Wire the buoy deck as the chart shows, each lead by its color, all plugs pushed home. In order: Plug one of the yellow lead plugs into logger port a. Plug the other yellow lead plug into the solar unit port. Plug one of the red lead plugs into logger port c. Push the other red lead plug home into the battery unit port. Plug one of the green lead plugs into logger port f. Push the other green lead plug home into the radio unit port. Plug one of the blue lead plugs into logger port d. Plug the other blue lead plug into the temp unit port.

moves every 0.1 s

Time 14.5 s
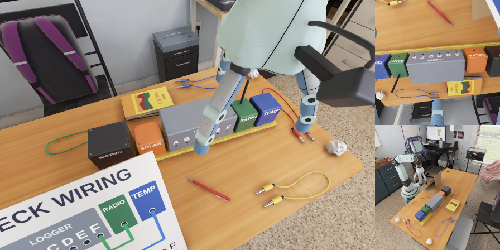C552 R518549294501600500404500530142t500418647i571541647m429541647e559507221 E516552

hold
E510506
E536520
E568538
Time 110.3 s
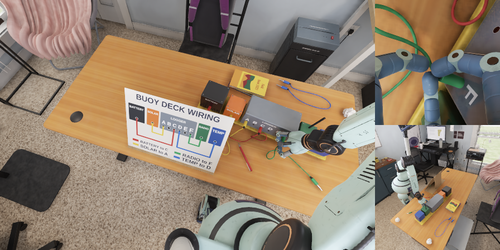C566 R604696311482595525543485589009t500481633i509497626m492496625e603550287 E517566

R497501494
hold
hold
hold
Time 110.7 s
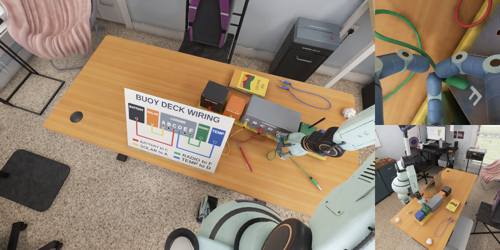C566 R604696309482595524543485589008t500482633i508502627m491501627e603550287 E517566

Ri501506503m499506503
Ri510510507m490510507
Ri511511507m489511508
R500500500i511509506m490510506
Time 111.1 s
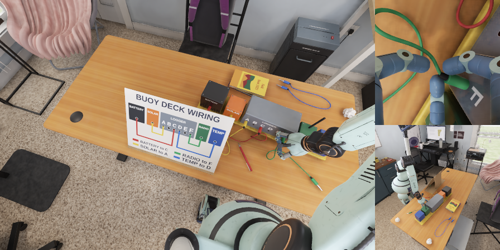C566 R603696309482595524543485589020t500482633i515510633m485509633e603550287 E517566

R501493497i502501501m498502501
R502486494i498497499m502498499
R507481488498503500500i496496498m503496498
R513479483495506501500
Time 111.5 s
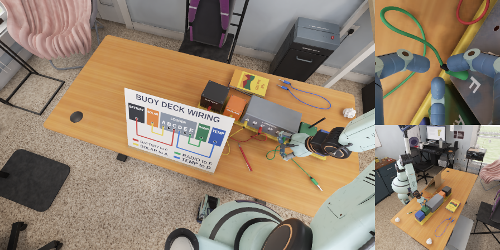C566 R605691306483596524545486588023t500482633i517510633m483510634e602545283 E517566

R521478477493512502500
R527479473492518502500
R528481471491524502500
R528484472490528502500
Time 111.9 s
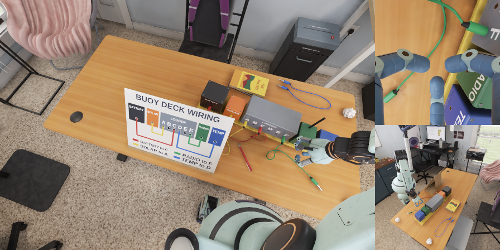C566 R615682295485597518566497575021t500482633i516509633m484509633e604537273 E517566

R526487474491529503500
R523489477492529503500
R520492478492530503500
R518494479493530503500
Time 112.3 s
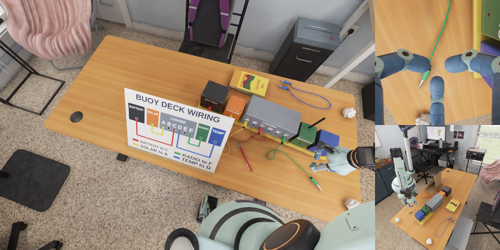C566 R626677284487598512592507539021t500482633i516509633m484509633e606533265 E517566

R517495479494530504500
R515496480495530505500
R514497480495531505500
R512499480496531505500
